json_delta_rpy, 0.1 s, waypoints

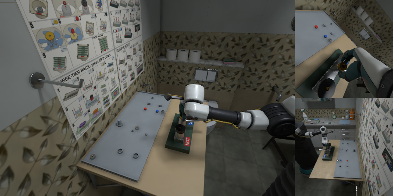R 491 -371 128, 0 1 -100, -2 -100 -1, 33, tips 14 22 124, 24 70 125, 6 70 125, -10 42 56, -22 42 51. Base. Camera 603 241 638, 10 -83 -55, -100 -9 -3

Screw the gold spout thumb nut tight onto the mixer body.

{"arm": {"position": {"x": -1.0, "y": -0.1, "z": -0.2}, "rotation": {"roll": -0.1, "pitch": 0.1, "yaw": 39.8}, "grip": 0.35, "thumb": {"thumb_x": 0.1, "thumb_y": -0.4, "thumb_z": 0.0}, "index": {"index_x": 0.0, "index_y": 0.1, "index_z": 0.0}, "middle": {"middle_x": 0.0, "middle_y": 0.1, "middle_z": 0.0}, "ring": {"ring_x": 0.0, "ring_y": -1.0, "ring_z": 4.0}, "little": {"little_x": 0.0, "little_y": -1.0, "little_z": 3.0}}, "base": {"forward": -0.3, "left": 0.7, "turn_left": 0.0}}
